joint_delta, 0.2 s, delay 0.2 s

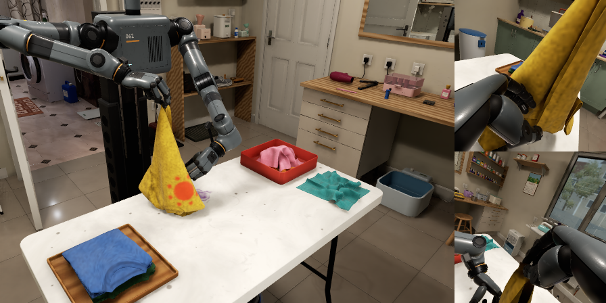R joints 19 99 -30 134 65 -13 44, 535 -188 395, 22 43 -87, 83 38 40, 0, tips 18 44 121, 24 58 124, 6 52 123, -14 43 56. L joints 42 3 -30 51 86 -62 -14, 550 -131 130, -57 -57 -58, -70 71 0, 32, tips 17 -23 124, 26 -71 125, 6 -71 125, -13 -40 67. Torso joints 737. Base. Camera 1432 -777 735, -64 63 -43, 69 72 4

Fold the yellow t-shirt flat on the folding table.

R500500501500499500501500t501511496i499490496m500495497r500500500 L495467493469494529483501t500501500i500500500m500501500r500500500 B500500500
